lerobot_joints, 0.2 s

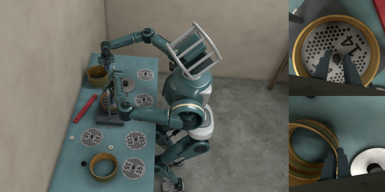R joints 95 47 -111 65 -79 75 -103, 560 -379 90, 0 0 -100, -87 -50 0, 5. L joints 84 -4 -94 73 74 -89 108, 477 -78 99, 18 11 -98, 50 -87 0, 26. Torso joints 325. Base. Camera 265 1007 1353, 0 -67 -74, -100 -6 5
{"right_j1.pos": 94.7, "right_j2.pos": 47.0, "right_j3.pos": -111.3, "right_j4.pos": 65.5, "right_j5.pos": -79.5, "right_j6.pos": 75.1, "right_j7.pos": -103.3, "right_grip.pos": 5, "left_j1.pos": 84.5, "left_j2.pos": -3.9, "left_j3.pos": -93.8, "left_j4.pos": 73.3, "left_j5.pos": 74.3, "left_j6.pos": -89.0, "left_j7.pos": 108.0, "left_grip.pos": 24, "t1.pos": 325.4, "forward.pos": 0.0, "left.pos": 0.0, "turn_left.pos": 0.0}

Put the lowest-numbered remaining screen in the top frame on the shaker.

{"right_j1.pos": 95.9, "right_j2.pos": 47.3, "right_j3.pos": -111.0, "right_j4.pos": 66.2, "right_j5.pos": -79.5, "right_j6.pos": 76.3, "right_j7.pos": -102.9, "right_grip.pos": 0, "left_j1.pos": 85.4, "left_j2.pos": -3.6, "left_j3.pos": -92.9, "left_j4.pos": 74.0, "left_j5.pos": 75.0, "left_j6.pos": -90.1, "left_j7.pos": 108.0, "left_grip.pos": 24, "t1.pos": 325.5, "forward.pos": 0.1, "left.pos": 0.1, "turn_left.pos": 0.0}
